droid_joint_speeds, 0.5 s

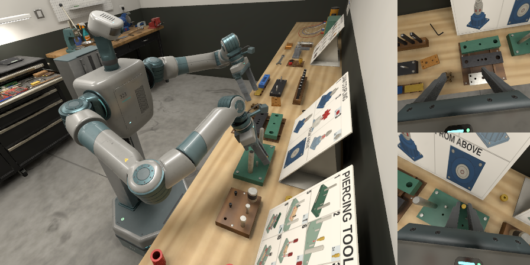R joints 81 20 -71 96 -120 89 50, 729 -20 47, 45 16 -88, 33 -94 0, 21. L joints 74 59 -48 125 -104 105 56, 579 336 124, 43 -1 -90, -2 -100 0, 109. Torso joints 588. Base. Camera 815 -636 629, -41 70 -59, 89 44 -10

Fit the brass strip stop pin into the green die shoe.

[0.00, 0.00, 0.00, -0.01, 0.00, 0.00, 0.00, 0.83, 0.00, 0.00, 0.00, 0.00, 0.00, 0.00, 0.00, 0.14, 0.000, 0.000, 0.000, 0.000]
